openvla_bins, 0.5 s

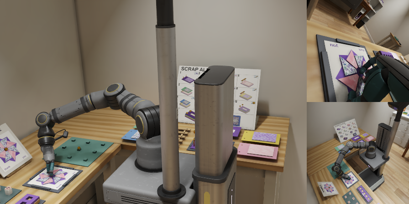R -403 287 1444, 1 95 31, 22 30 -93, 27, tips 12 12 91, 13 67 91, 5 37 57. Base. Camera 734, -5 -94 -34

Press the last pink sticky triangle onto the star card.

131 124 123 120 131 121 88 129 129 128 127 127 129 128 128 130 128 128 128
